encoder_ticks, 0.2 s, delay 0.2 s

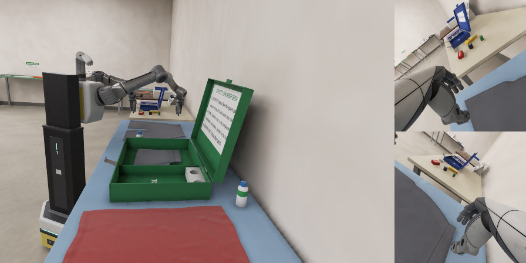R joints -65 146 41 74 158 -32 -40, 693 -482 138, 0 0 -100, 90 44 0, 50, tips 13 17 134, 25 83 136, 6 84 135, -11 84 131. L joints 99 23 -84 82 -113 94 -70, 628 -57 112, 0 0 -100, -85 -52 0, 52, tips 13 -16 134, 25 -83 135, 6 -84 135, -11 -84 131. Torso joints 624. Base. Camera -1268 -1309 557, 92 29 -26, 32 -94 8
1305,3712,2513,2891,3849,1679,1594,50,13,17,134,25,83,136,6,84,135,-11,84,131,3178,2310,1090,2978,762,3114,1255,52,13,-16,134,25,-83,135,6,-84,135,-11,-84,131,624,0,0,2048

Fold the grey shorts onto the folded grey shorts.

1305,3712,2513,2892,3848,1682,1596,45,13,20,134,25,80,135,6,81,135,-11,82,131,3176,2309,1089,2977,761,3112,1255,34,13,-25,133,25,-78,135,6,-80,135,-11,-83,131,625,0,0,2048
